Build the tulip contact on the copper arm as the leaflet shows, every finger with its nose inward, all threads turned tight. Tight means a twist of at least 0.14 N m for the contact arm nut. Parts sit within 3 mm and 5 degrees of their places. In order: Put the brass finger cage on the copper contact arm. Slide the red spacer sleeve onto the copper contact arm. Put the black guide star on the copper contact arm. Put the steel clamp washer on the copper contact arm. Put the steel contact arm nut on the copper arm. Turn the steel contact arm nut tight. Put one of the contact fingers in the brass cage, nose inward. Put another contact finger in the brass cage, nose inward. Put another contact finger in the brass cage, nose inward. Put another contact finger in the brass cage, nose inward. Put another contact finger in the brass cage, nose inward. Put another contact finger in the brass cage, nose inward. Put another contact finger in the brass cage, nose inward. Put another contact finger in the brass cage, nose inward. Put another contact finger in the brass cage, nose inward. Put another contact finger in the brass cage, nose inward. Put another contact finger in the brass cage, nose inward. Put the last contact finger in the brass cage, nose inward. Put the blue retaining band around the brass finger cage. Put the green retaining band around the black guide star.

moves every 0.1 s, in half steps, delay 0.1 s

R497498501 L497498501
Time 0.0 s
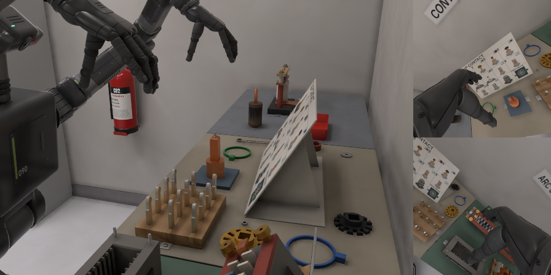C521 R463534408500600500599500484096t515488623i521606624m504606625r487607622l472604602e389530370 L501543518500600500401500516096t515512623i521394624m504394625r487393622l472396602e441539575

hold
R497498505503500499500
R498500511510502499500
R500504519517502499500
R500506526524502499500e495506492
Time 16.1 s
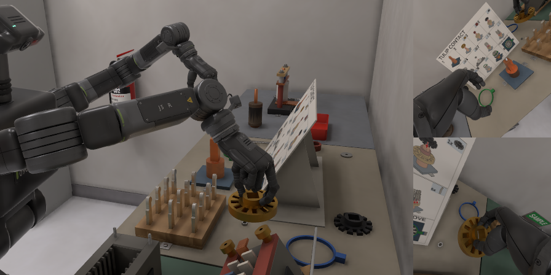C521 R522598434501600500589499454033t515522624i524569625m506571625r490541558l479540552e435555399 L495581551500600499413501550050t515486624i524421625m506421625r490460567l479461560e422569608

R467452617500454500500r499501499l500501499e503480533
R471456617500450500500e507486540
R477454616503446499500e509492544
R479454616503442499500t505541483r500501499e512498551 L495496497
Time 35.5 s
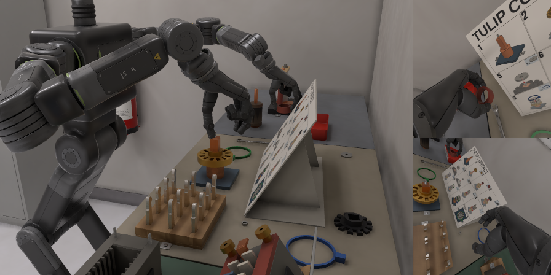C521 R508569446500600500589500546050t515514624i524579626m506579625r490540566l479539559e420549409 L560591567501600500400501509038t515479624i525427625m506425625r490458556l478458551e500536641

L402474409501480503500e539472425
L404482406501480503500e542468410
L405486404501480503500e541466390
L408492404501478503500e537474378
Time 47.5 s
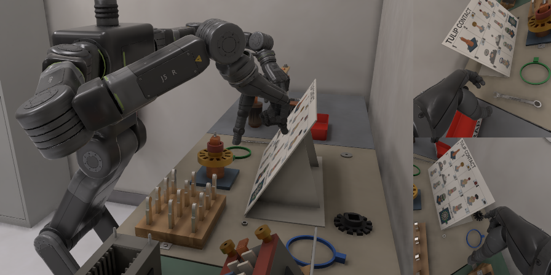C521 R526569437500600500589500546071t515488623i515605624m506543575r490540566l479539559e437549402 L556594588499600500454500589056t515488624i524418626m507418626r490460566l479461559e489542660

R535550487509508504500t500515501i500488501
R553574482513510506500t500512500i500487500
R564590479516512508500t500510500i500489500
R569594478517514507500i500489500
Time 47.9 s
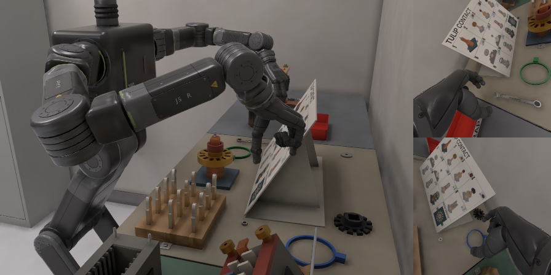C521 R535581435496600508591500541045t515506624i515589625m506544574r490540566l479539559e441553403 L556594588499600500454500589056t515488624i524418626m507418626r490460566l479461559e489542660

R574596482518516505500t500506500i500495500
R578592487520522506500i500496500
R584588493520528506500t500506500i500494500r500500499
R588580500521536504500t500498500i500499500r500501500e565530550
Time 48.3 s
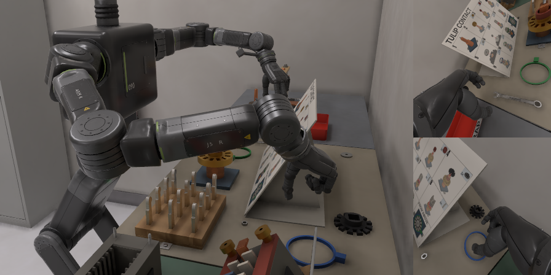C521 R551601432493597523596500528034t515513625i515581625m506544574r490540566l479539559e453562410 L556594587499600500454500589056t515488624i524418626m507418626r490460566l479461559e489542660

R593574508522542503500t500499500r500500501e568526557
R594564516522546500500i500502500r500500501
R597554527523548498500
R593532537521544497500
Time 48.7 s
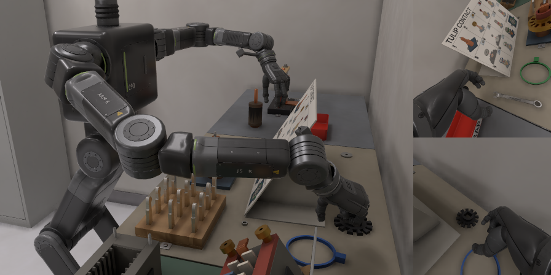C521 R571617434501592540600500498034t515513625i515581625m506544574r490540567l479539559e468568422 L556594588499600500454500589056t515488624i524418626m507418626r490460566l479461559e489542660

R581514544515534495500
R554502542509520497500
R527496532
R508494513501502498500
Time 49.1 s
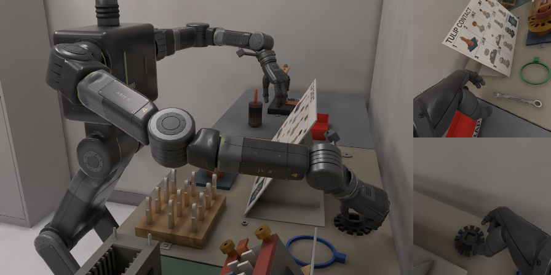C521 R586620443511587548598500478034t515513625i515581625m506544574r490540567l479539559e480569436 L557594588499600500454500589056t515488624i524418626m507418626r490460566l479461559e489542660

hold
hold
hold
hold
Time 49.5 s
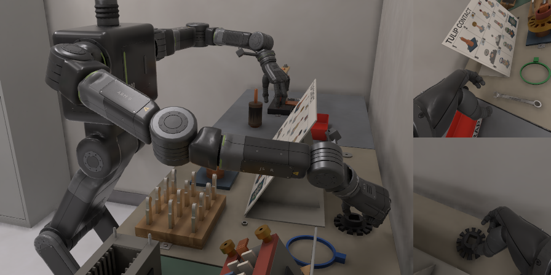C521 R587620444511587548597500478034t515513625i515581625m506544574r490540567l479539559e481569438 L556594588499600500454500589056t515488624i524418626m507418626r490460566l479461559e489542660

R497496501
R497496498
hold
hold
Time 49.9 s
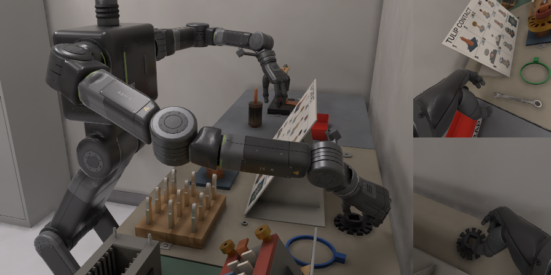C521 R587620444511587548597500478034t515513625i515581625m506544574r490540567l479539559e481569438 L556594588499600500454500589056t515488624i524418626m507418626r490460566l479461559e489542660

hold
R486510510
R479524522503500499500
R481530521
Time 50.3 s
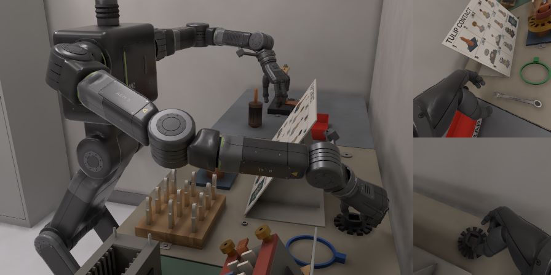C521 R586622446511587548597500478034t515513625i515581625m506544574r490540567l479539559e480570437 L556594588499600500454500589056t515488624i524418626m507418626r490460566l479461559e489542660

R492524516t500503500i500497500
R497512508t500505500i500495500
Rt500505500i500495500
R498498499t500504500i500495500
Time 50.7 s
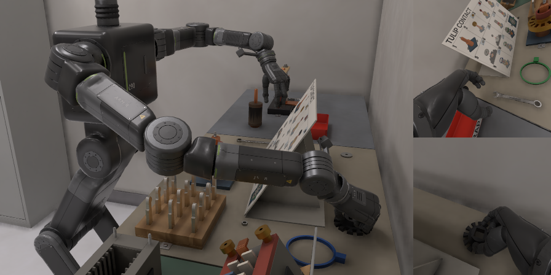C521 R585626449511586549597500478029t515516625i515577625m506544574r490540567l479539559e478574436 L556594588499600500454500589056t515488624i524418626m507418626r490460566l479461559e489542660

Rt500504500i500495500
Rt500504500i500495500
Rt500501500i500499500
Rt500505499i500495499m500500499r500500499
Rt501509498i501490498m500500497r500500497l500500498
Rt501512498i501488498m500500497
R496494499m500500497r500500497l501500497
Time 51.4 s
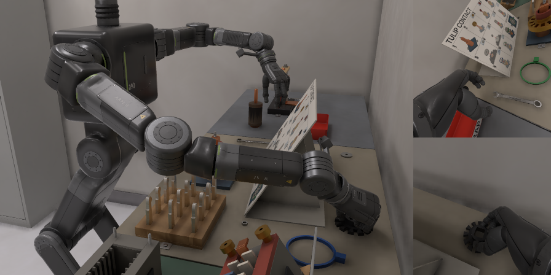C521 R585626449511586549597500478024t515519625i515573625m506544573r490540565l479539559e478574436 L556594588499600500454500589056t515488624i524418626m507418626r490460566l479461559e489542660

R497482498t501513498i501488498m500500497r500500497
R498470492m500500497r500500497l501501497
R496466466500490500500m500500497r500500497
R485468442500476500500
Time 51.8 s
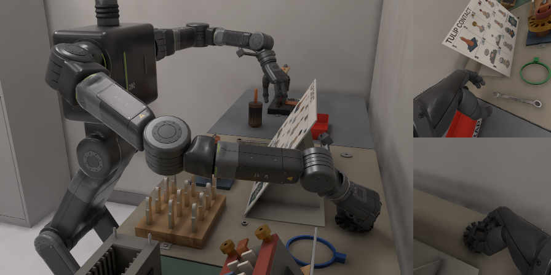C521 R585623448511586549597500478024t515519625i515572625m506544569r490540562l479539555e478573435 L556594588499600500454500589056t515488624i524418626m507418626r490460566l479461559e489542660

R452458445500458500500m500500497r500500497l500500498
R419442459500444500500
R401434469500438500500m500500497r500501498l500500498
R395432474501438498500e470472451
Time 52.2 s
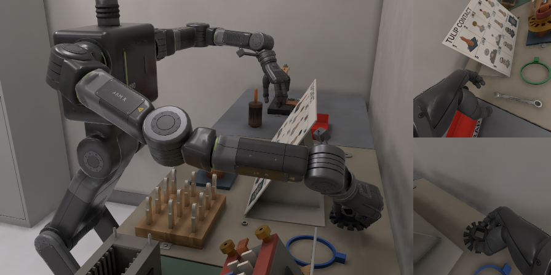C521 R575615438497586550600500505024t515519625i515572625m506544565r491540558l479540553e478567432 L557594588499600500454500589056t515488624i524418626m507418626r490460566l479461559e489542660

R395430482501440498500m500501498r499501499l500501499
R394430486500440500500
R395432496499440502500r500501499
R393432506501440503500
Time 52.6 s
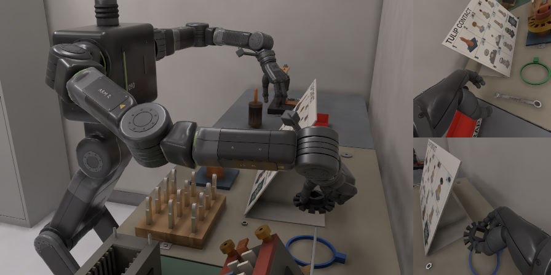C521 R553601434477587544588499547024t515519625i515572625m506545563r490541557l479541551e471562422 L556594588499600500454500589056t515488624i524418626m507418626r490460566l479461559e489542660

R394434524501442503500
R398438543501448503500r499501499l500501499e463494469
R407446566499456502500
R416454584499462502500
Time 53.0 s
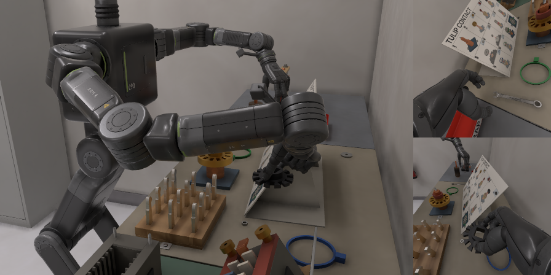C521 R531587438461587531562500578024t515519625i515572625m506545562r490542556l478541551e463560415 L556594588499600500454500589056t515488624i524418626m507418626r490460566l479461559e489542660

R430464600501470503500
R442474610501480503500
R454482618502488501500
R462488623502494501500e510512511
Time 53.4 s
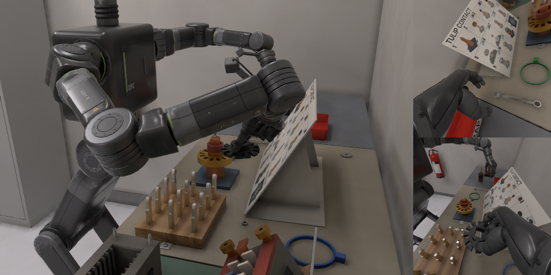C521 R517579458455587521543500590024t515519625i515572625m506545562r490542556l478542551e459563413 L556594588499600500454500589056t515488624i524418626m507418626r490460566l479461559e489542660

R468492625502496501500e520510518
R470494626e528512523
R471502625501498503500e534514529
R471508625502496501500e541516539
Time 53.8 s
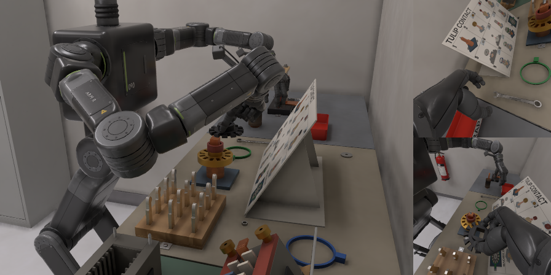C521 R511577484454587520539500592024t515519625i515572625m506545562r490542556l478542551e463565417 L556594588499600500454500589056t515488624i524418626m507418626r490460566l479461559e489542660

R474518617500494500500
R478530600500492500500
R484534564502490501500
R489532531503492499500
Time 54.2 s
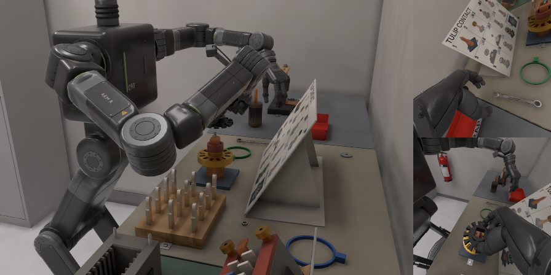C521 R506581508453586517535501594024t515519625i515572625m506545562r490542556l478542551e472569426 L556594588499600500454500589056t515488624i524418626m507418626r490460566l479461559e489542660

R495518508501496498500
hold
hold
hold
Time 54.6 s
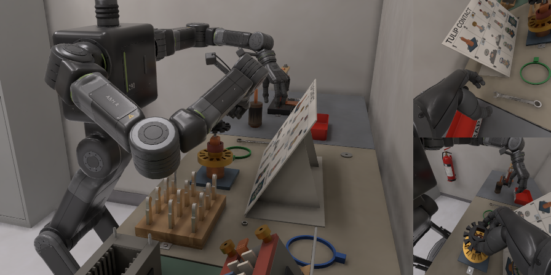C521 R505586512452586515531500595024t515519625i515572625m506545562r490542556l478542551e473572428 L556594588499600500454500589056t515488624i524418626m507418626r490460566l479461559e489542660

R497506498
R497516498499500502500
R497524498
R497526498
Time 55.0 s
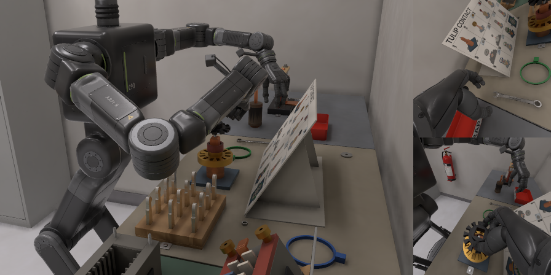C521 R505588512452586515531501595024t515519625i515572625m506545562r490542556l478542551e472573428 L556594588499600500454500589056t515488624i524418626m507418626r490460566l479461559e489542660

R497522498
R498518499
R498516499
R498516499
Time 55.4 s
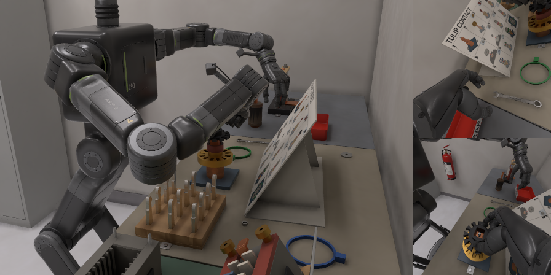C521 R505593512451586515531501595024t515519625i515572625m506545562r490542556l478542551e471575429 L556594588499600500454500589056t515488624i524418626m507418626r490460566l479461559e489542660

R497518498
R497518498
R497510498
R498502499
